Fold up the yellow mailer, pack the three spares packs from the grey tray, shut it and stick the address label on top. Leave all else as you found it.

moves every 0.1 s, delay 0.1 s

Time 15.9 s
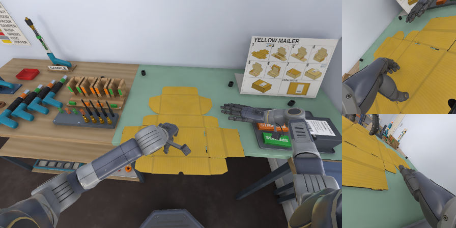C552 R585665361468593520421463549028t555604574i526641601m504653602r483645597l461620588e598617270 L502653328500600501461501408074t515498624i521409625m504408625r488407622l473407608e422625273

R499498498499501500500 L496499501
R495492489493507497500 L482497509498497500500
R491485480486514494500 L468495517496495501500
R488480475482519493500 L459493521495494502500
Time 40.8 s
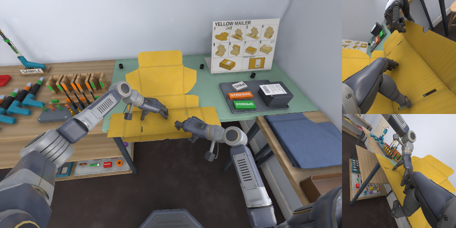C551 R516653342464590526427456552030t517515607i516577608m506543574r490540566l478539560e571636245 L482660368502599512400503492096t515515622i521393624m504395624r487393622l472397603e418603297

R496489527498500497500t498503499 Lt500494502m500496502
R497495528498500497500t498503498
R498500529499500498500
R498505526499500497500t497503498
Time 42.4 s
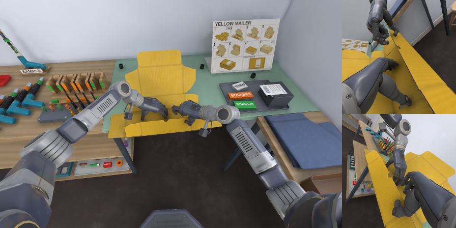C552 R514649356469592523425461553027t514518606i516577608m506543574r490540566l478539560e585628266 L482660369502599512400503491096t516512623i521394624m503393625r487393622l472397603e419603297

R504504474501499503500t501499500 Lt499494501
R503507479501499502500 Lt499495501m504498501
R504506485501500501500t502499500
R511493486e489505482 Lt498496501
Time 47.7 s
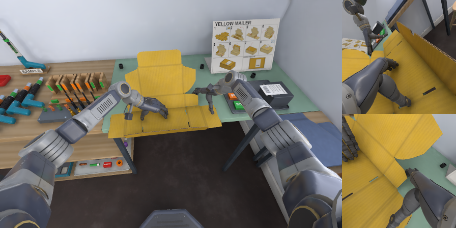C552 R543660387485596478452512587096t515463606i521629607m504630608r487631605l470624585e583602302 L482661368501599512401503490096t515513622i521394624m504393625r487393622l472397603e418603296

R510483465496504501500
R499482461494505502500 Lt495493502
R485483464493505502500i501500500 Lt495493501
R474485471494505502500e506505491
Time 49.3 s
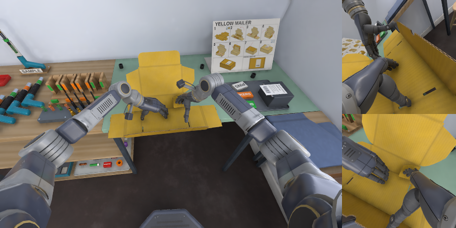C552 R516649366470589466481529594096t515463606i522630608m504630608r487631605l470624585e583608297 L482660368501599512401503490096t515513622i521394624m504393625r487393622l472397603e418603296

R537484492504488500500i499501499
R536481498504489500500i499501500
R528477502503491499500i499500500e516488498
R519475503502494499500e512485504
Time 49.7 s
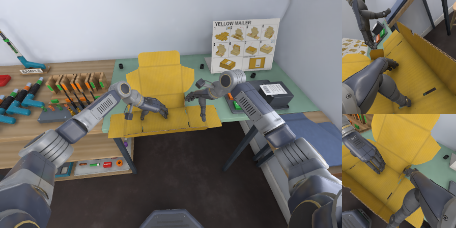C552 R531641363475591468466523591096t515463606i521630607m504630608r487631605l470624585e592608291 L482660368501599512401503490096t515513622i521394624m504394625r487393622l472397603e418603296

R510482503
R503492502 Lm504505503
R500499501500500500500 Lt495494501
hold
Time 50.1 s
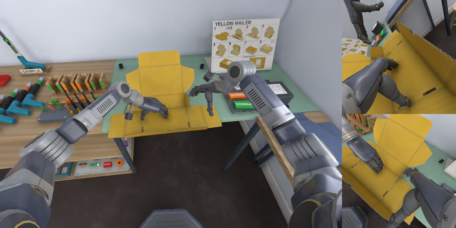C552 R535634364477592468463522590096t515463606i521630607m504630608r487631605l470624585e595604292 L482660368502599512401503490096t515513622i521394624m504393625r487393622l472397603e418603296

hold
R505500483500501501500
R510500464501503501500 Lt496494501
R513503451501504501500e515524456 Lm504504502
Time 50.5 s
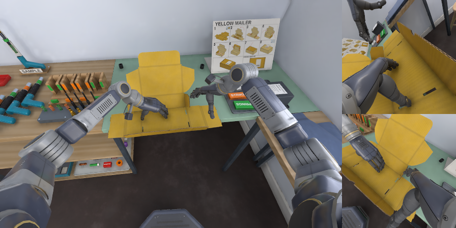C552 R537635358476592469464521591096t515463606i521630607m504630608r487631605l470624585e596605290 L482660368502599512401503490096t515513622i521394624m504394626r487393622l472397603e418603296

R512508446501504502500e511527449
R512510444500504502500e504529443
R511509443500504502500e495528440 Lt496494500
R511509444500505501500e487527437
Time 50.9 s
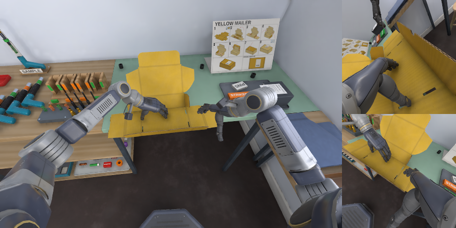C552 R541638335472592473469518593096t515463606i521630607m504630608r487631605l470624585e600618267 L482660368502599512401503490096t515513622i521394624m504394626r487393622l472397603e418603296

R511510447499504501500e472528437 Lt497494501
R508513460499503501500
R505518476500502501500 Lm504505502
R502525492 Lm504505501
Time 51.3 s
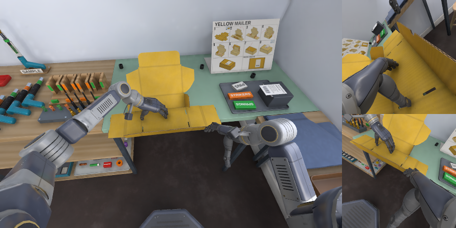C551 R545642315468592476475516595096t515463606i521630607m504630608r487631605l470624585e589629241 L482661369502599512401503490096t515513622i521394624m504393626r487393622l472397603e418603297

R500529505
R499531511 Lt498494501
R499529513e509497502
R503515521499499499500e517495518
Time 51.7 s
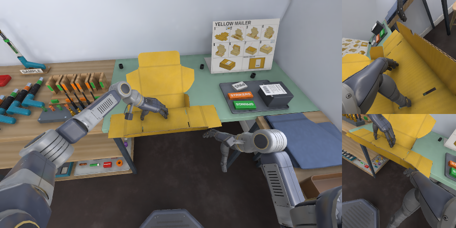C552 R545655317468591476475517595096t515463606i521630607m504630608r487631605l470624585e583632234 L482661369501599512401502490096t515513622i521394624m504393625r487393622l472397603e418603297

R509499531499498499500e521493536
R507490537499497500500e524487544 Li500500501
R499487537498495500500 Lm504506503
R490486534498493499500
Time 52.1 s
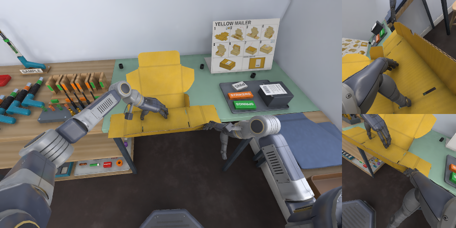C552 R548654330470591472471519594096t515463606i521629607m504630609r487631605l470624585e592628247 L482661369501599512401502490096t515513622i521394624m504393624r487393622l472397603e418603297

R481488528498493499500
R475490521498493499500
R471494512499494500500i501502499
R469497503499496500500
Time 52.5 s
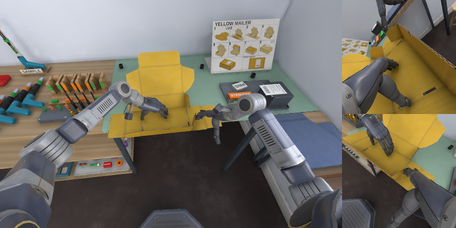C552 R539649341475590465462524589096t515463606i520628608m504630608r487631605l470624585e597619268 L482661368501599512401503490096t515513622i521394624m504393625r487393622l472397603e418603297

R470501494500497500500i501502499
R474505487e494504500 Lm504506503
R479507482500498500500i502501499
R485508481
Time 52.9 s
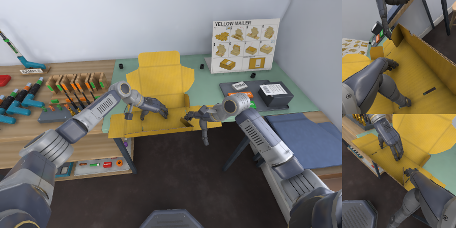C552 R527650337476590464458524588096t515463606i520631606m504630608r487631605l470624585e595619273 L482661368501599512401503490096t515513622i521394624m504393625r487393622l472397603e419603297

R491508482
R496505489500499500500
R501499502i501499501
R507494514500500500500
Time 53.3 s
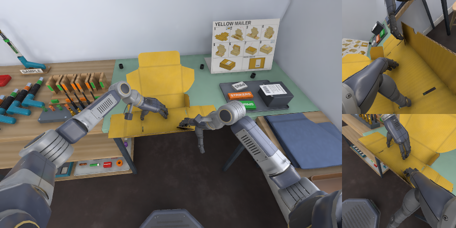C552 R523652332477590464457524587096t515463606i522631606m504630608r487631605l470624585e593623269 L482661369502599512401503490096t515513622i521394624m504393625r487393622l472397603e418603297

R515489522500501500500
R521485522500502500500i499499501 Lm504507502
R526481517i499499501
R526477510500501500500
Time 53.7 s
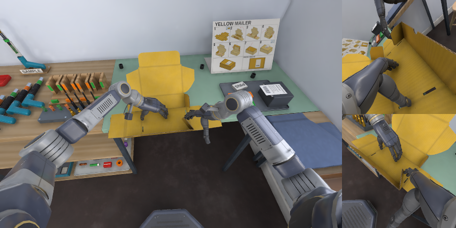C552 R531647340476590464459524588096t515463606i522630607m504630608r487631605l470624585e595619274 L482661368502599512401503490096t516513622i521394624m504393625r487393622l472397603e419603297

R520473504500502500500e513487504
R512473501e511488505
R506484500e506493503
hold
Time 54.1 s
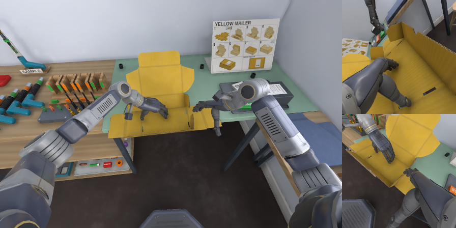C552 R538635342475590465460523589096t515463606i521630607m504630608r487631605l470624585e600614276 L482660369502599512401503490096t515513622i521394624m504393625r487393622l472397603e418603297

hold
hold
hold
hold
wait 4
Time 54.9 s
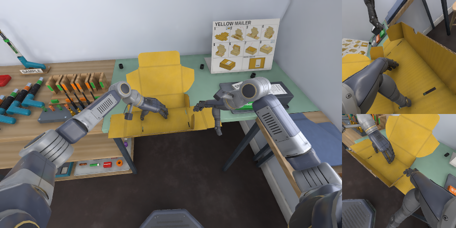C552 R538635341475590465460524589096t515463606i521630607m504630608r487631605l470624585e600613276 L482661368502599512401503490096t515513622i521394624m504393625r487393622l472397603e418603297

R523491502509489502500
R546483503518478504500
R554486502520475505500
R550496502519477504500
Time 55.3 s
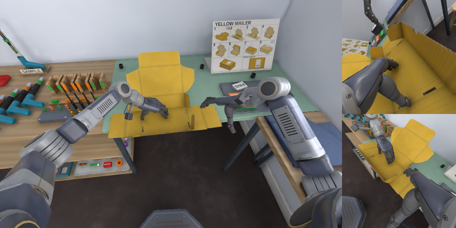C552 R551631342478595476442507581096t515463606i521630607m504630608r487631605l470624585e603613271 L482661368502599512401503490096t516513622i521394624m504393625r487393622l472397603e419603297

R542509503517480503500e505503482
R534521502514483502500
R529532502511485502500
R527538502510487502500
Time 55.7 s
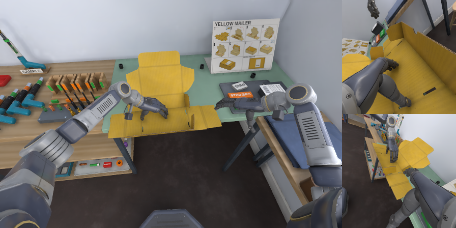C552 R568636344478597493421486560096t515463606i521630607m504630608r487631605l470624585e605615263 L482661369502599512401503490096t515513622i521394624m504393625r487393622l472397603e418603297

R527540501511487502500 Lm504507502
R527541501511487501500
R527541502511487501500
R525540502510488501500e501496510 Lt497494501
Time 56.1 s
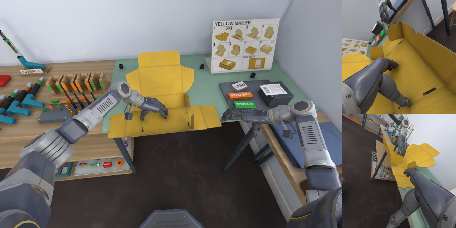C552 R580654344475597504412476541096t515463606i521630607m504630608r487631605l470624585e603618261 L482661369501599512401503490096t515513622i521394624m504393625r487393622l472397603e418603297

R514537500506493500500e500498508
R503534500502497500500
R498532500
R497531500 Lm504507503
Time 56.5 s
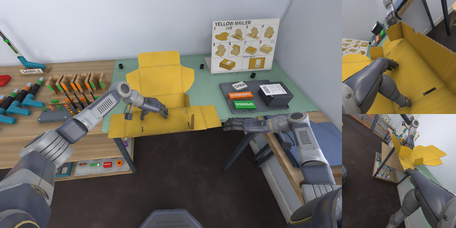C552 R585670345473596509409471530096t515463606i521630607m504630608r487631605l470624585e602617265 L482661369501599512401503490096t515514622i521394624m504394625r487393622l472397603e418603297

R495527500
R493521501
R490513503
R488505504
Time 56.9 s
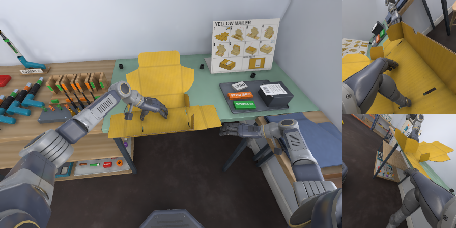C552 R583681345473596509409472530096t515463606i521630607m504630608r487631605l470624585e598619268 L482661369502599512401503490096t515513622i521394624m504394625r487393622l472397603e418603297

R492495502
R497486500
R499482501
R497482502e506498496 Lm503507503
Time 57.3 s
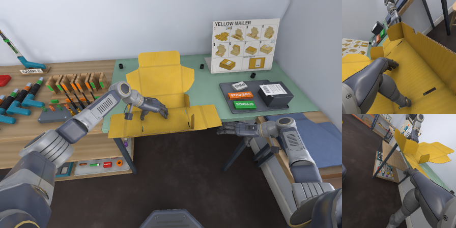C552 R580677346473596509409472530096t515463606i521630607m504630608r487631605l470624585e598620267 L482661369502599512401503490096t515513622i521394624m504394625r487393622l472397603e418603297

R497482503e506497497
R496482503e504497498
R494480505500500499500r500500499
R492479508m498501499 Lm504507502
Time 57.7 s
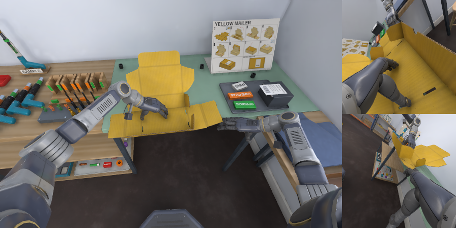C552 R578669347473596509409472530096t515463606i521630607m506629609r487631605l470624585e599619265 L482660369502599512401503490096t515513622i521394624m504394626r487393622l472397603e418603297

R490478509499499499500
R489477509499499499500m496502499
R487478510499499499500m496503498
R486479510499498499500m496502499
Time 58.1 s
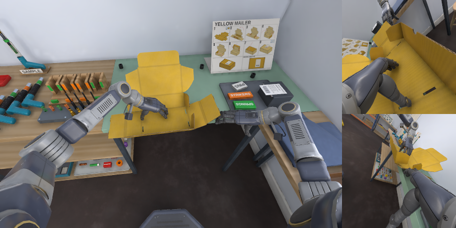C552 R575659350475596509408473528096t515463606i521630607m504630609r487630604l470624585e601617267 L482660369502599512401503490096t516513622i521394624m503394625r487393622l472397603e418603297

R485480509499498498500m498502499
R486480510499498498500m500501499 Lm506507502
R490481515500498499500
R493484519500497499500e503483523
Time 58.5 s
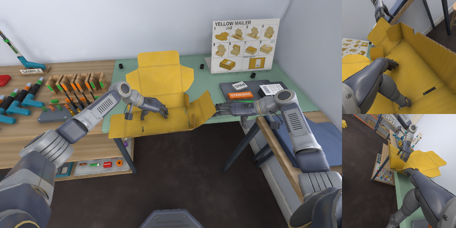C552 R569650354477597507406476526096t515463606i521630607m502631608r487631604l470624585e601614272 L482660369502599512401503490096t516513622i521394624m503394625r487393622l472397603e418603296

R497491514m501501499
hold
Lm506507502
R499500500m501501500
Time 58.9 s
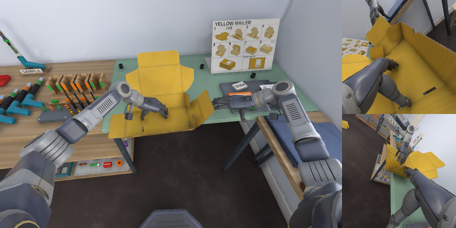C552 R568647359478597506406477524096t515463606i521630607m503630608r487631604l470624585e602609278 L482660368501599512401503489096t516513622i521394624m504394625r487393622l472397603e418603296

hold
hold
Rm501500500
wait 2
R500500499
Rm501500500
hold
Lm506507503
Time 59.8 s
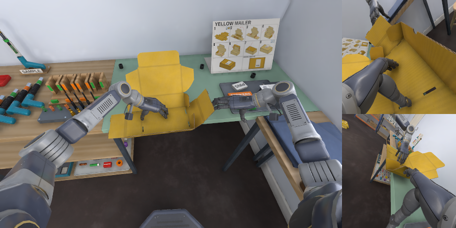C552 R568647359477597506406477524096t515463606i521630607m504630608r487631604l470624585e602610277 L482660369501599512401503489096t516513622i521394624m504393625r487393622l472397603e418603296

Rm501501499
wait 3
Lm506507502
hold
Rt500501500i500498501m501500500r500500501l500499501
R496494509500498499500t500508507i500490508m500491508r500491508l502491509
R491483522499496498500t500512510i500488510m500488510r500488510l502489511
R482477524501493498500i500488509m499489509r500488509l501488510
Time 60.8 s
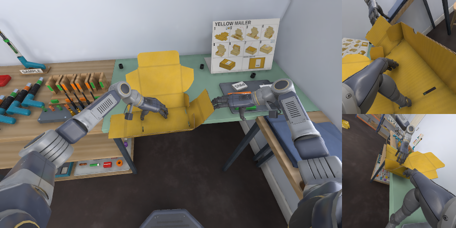C552 R567645361478597505405478522096t515468610i521624612m505625613r487626609l471617592e602609280 L482660369501599512401503489096t516513622i521394624m504393625r487393622l472397603e418603296

R472477517505490498500t500508505i500487508m500488508r500488508l500495504
R466481512508488499500t500506503i500489507m500489507r500489507l500495503
R463485512510487500500t500505502i500496503m500496503r500496503
R462491511510489501500t500504502i500496502m500497502r500496503e488495514 Lm506508502
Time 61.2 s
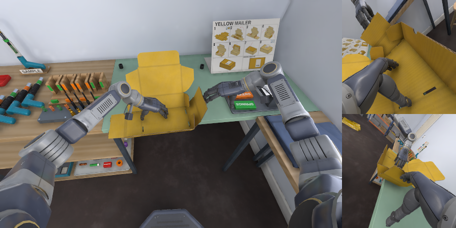C552 R555636369479597510402479505096t515479618i521610622m504609624r487611619l473605602e598602291 L482660369501599512401503489096t516513622i521394624m504393625r487393622l472397603e418603296

R461496509510492502500t500506504l499502499
R463499506510494503500t500502502i500498501m500498501r500497501
R466502504509496503500t500511503i500494502m500496501
R475503502507498503500t500503501i500504498m500501500
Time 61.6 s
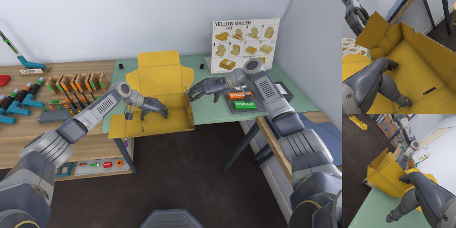C552 R538634373475594522403476490096t515484621i521603625m504607625r487608621l472605602e593602295 L482661369501599512401503489096t516513622i521394624m504393625r487393622l472397603e418603296

R487502501i500507497
R509497498496502499500i500510496
R534492494489505496500i500510496e515487500
R550495489484511496500i500509496e522488493
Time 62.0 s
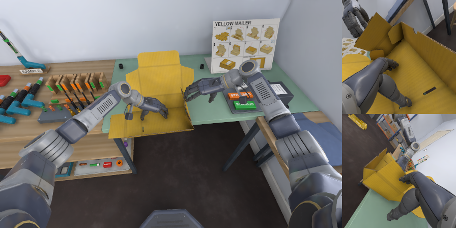C552 R537633373475594522403476491096t515487622i521604625m504608625r487608621l472606601e591604295 L482661368501599512401503489096t516513622i521394624m504393625r487393622l472397603e418603296

R554504485482517498500e522498483
R551516486486518500500i500502499e517507478
R546526490492514501500i501500500e512510479
R531523495497508500500 Lt496494501
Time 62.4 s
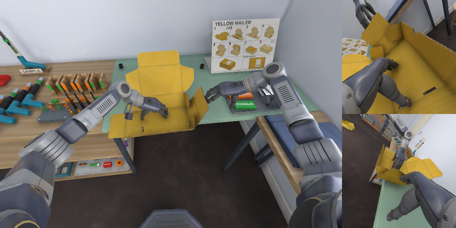C552 R560637366479598506404478518096t515486622i521606624m504608625r487608621l472606601e600602288 L482660369501599512401503489096t516513622i521394624m504393625r487393622l472397603e418603296

R513511499i500502499
R502502500500501499500
hold
hold
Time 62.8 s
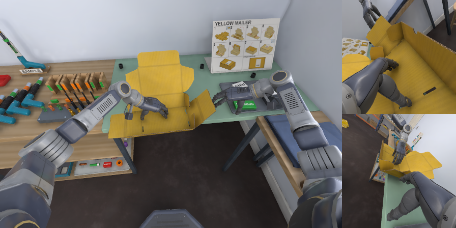C552 R566641365480598505405479524096t515486622i521604625m504608625r487608621l472606601e602604285 L482660369501599512401503489096t516513622i521394624m504393625r487393622l472397603e418603296

R508487501t500501500i500499500m500498500l500498501
R514473502500498500500t500504501i500496500m500494500r500496501l500496503
R503466508500494498500i500497500l500497502
R485464515499490496500t500507502m500494500r500495501 L499513494
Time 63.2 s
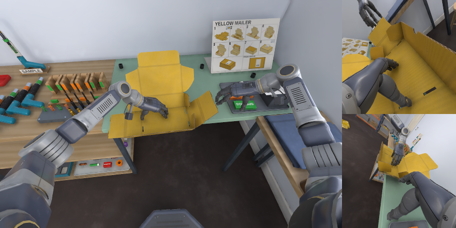C552 R569634366480598505405479522096t515489623i521597627m504604625r487606621l472603603e603602286 L482660369501599512401503489096t516513622i521394624m504394625r487393622l472397603e418603296

R472467517499488495500r500495500l500497502 L495496492
R463473515500487495500r500495500e481471532 L491477491e488487501
R451483508502489495500t500502501i501508498e480482523 L489460493t501501501m501504501e484481502
R440492500504491495500t500507501i500506498m500498500r500499500e479495516 L488455492499499501500t502504501m498496499e484482500
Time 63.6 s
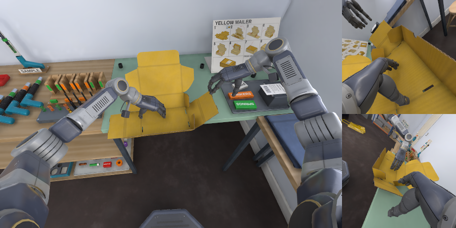C552 R556621372487599501401487504088t515495625i520595627m504599625r488599622l472599605e598589297 L480654365500599510400500491096t512508623i522394624m509400627r487393622l472397603e415601294

R434499496505492495500t500501500m500499501e477502514 L484463492498494500500m497494498e483487496
R433504496505493495500t500499499i500498499e474502514 L479473493496488499500t502501500m496495498
R437510497505494496500t500503500i500498500m500498500e472503513 L474485494494481498500t501500500
R446517497504495497500t500498500m499500500e473505511 L470495495493476497500m498499500
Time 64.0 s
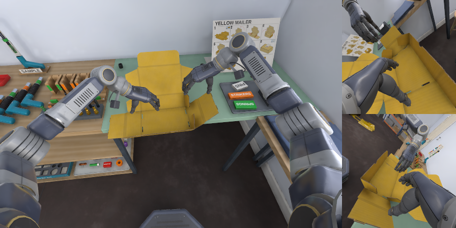C552 R528621372494600507400495492087t515497625i521599625m504598626r488599622l472599605e588588305 L472639363499600506402500478096t515512623i521394624m505394625r487393622l472397603e407596293

R461527496502497498500e478510506 L467500494492473496500
R475536496502498499500m500501500e483514501 L466502493491471496500
R484542497e486517497 L466502493491470497500
R488546497e486518496 L466502493491470497500
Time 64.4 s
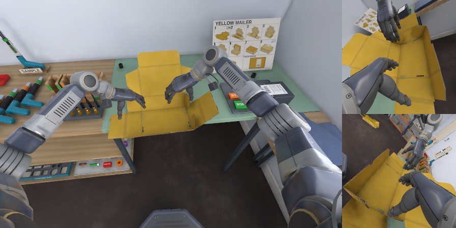C552 R513635371497599510401498487088t515495625i521598626m504598626r488599622l472599605e579592308 L457640360505600494420500440096t515512623i521394624m504394625r487393622l472397603e398598283

R490546498e486517496 L466503493491470497500
R492542498 L466503493491470496500
R496533498 L465503493491470496500
R500525499 L468502493492472497500
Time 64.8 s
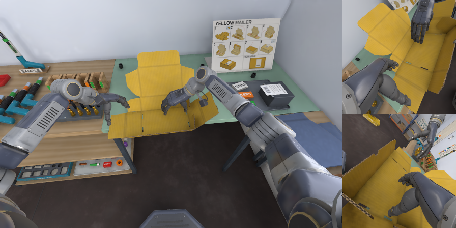C552 R508654371497599510401498487088t515495625i521598626m504598626r488599622l472599605e573600306 L442641357515598485455493411096t515512623i521394624m504394625r487393622l472397603e392600272

R501522499 L481501495495483499500
R501520499 L494500498498494500500
R502515499
Rt500505501i500499500m500499500
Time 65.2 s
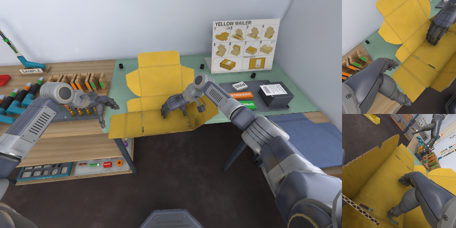C552 R508660372496599511401498487091t515492624i521598626m504598625r488599622l472599605e571602306 L435641356521596483475488404096t515512623i521394624m504394625r487393622l472397603e391601268

Rt501510502i500496501m500498500 L502501502
Rt501515502i500494501m500497500
Rt501514502
R503514498499500500500i500494501
Rt500512502i500494501m500499500
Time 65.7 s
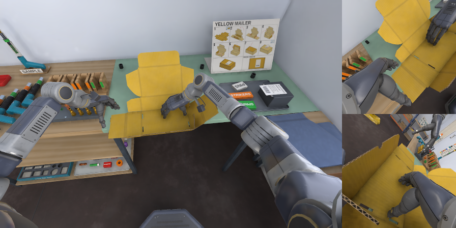C552 R508660372497599511401498487090t515492624i521599625m504597625r488599622l472599605e570602307 L435641357521596483475488404096t515512623i521394624m504394625r487393622l472397603e391601269

Rt501510502i500495501
Rt501508502i500496501m500500501
Rt501507501i500497500
Rt500506501m500501500 L501500501
Rt500507501
R504514499
Rt501507502i500499501 L501500501
